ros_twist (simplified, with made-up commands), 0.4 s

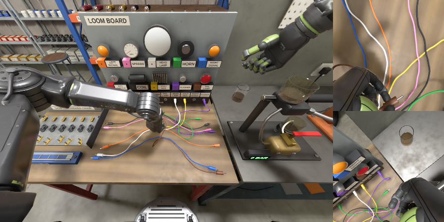R 475 -237 348, 8 81 -58, 45 -55 -71, 11, tips 18 28 106, 17 65 108, 6 44 74, -10 40 66, -21 39 60. L 476 23 80, 70 -46 -55, 36 -43 83, 1, tips 19 -35 106, 19 -56 108, 7 -46 62, -10 -43 56, -22 -42 51. Base. Head 0 47. Camera 103 -2 530, 68 0 -73, 0 -100 0

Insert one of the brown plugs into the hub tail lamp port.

right_twist: {linear: {x: 0.000, y: 0.000, z: 0.000}, angular: {x: 0.00, y: 0.00, z: 0.00}}
right_gripper: {position: 0.011}
right_thumb: {thumb_x: 0.000, thumb_y: 0.000, thumb_z: 0.000}
right_index: {index_x: 0.000, index_y: 0.000, index_z: 0.000}
right_middle: {middle_x: 0.000, middle_y: 0.000, middle_z: 0.000}
right_ring: {ring_x: 0.000, ring_y: 0.000, ring_z: 0.000}
right_little: {little_x: 0.000, little_y: 0.000, little_z: 0.000}
left_twist: {linear: {x: 0.125, y: -0.063, z: -0.046}, angular: {x: -0.27, y: -0.44, z: -0.49}}
left_gripper: {position: 0.000}
left_thumb: {thumb_x: -0.005, thumb_y: -0.001, thumb_z: 0.000}
left_index: {index_x: 0.000, index_y: 0.000, index_z: 0.000}
left_middle: {middle_x: 0.000, middle_y: 0.000, middle_z: 0.000}
left_ring: {ring_x: 0.000, ring_y: 0.000, ring_z: 0.000}
left_little: {little_x: 0.000, little_y: 0.000, little_z: 0.000}
cmd_vel: {linear: {x: 0.000, y: 0.000}, angular: {z: 0.000}}
head: {pan: 0.00, tilt: 0.00}
